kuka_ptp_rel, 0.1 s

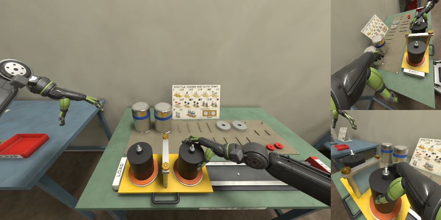R joints 38 69 -52 128 79 -28 34, 397 -113 183, -7 65 -75, 90 37 24, 96, tips 17 -8 124, 22 115 120, 3 110 123, -16 103 120, -38 83 110. L joints 78 61 -45 79 108 -97 -23, 474 341 336, -19 -15 -97, -64 77 1, 96, tips 15 24 117, 22 -116 117, 4 -117 119, -12 -118 115, -28 -113 96. Torso joints 400. Base. Head 0 34. Camera 111 1 622, 82 0 -57, 0 -100 0

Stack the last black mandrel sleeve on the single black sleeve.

R: PTP_REL {A1 -0.15, A2 -0.31, A3 -0.13, A4 -0.14, A5 -0.50, A6 0.05, A7 0.18}
R: GRIP(90.9)
R: SET_thumb({thumb_x 1.5, thumb_y -16.7, thumb_z -1.0})
R: SET_index({index_x 0.1, index_y 7.3, index_z -2.4})
R: SET_middle({middle_x -0.3, middle_y 7.2, middle_z -0.5})
R: SET_ring({ring_x -1.1, ring_y 5.7, ring_z -0.4})
R: SET_little({little_x -4.2, little_y 5.2, little_z -0.5})
L: PTP_REL {A1 0.01, A2 -0.04, A3 -0.01, A4 -0.09, A5 -0.02, A6 -0.02, A7 -0.05}
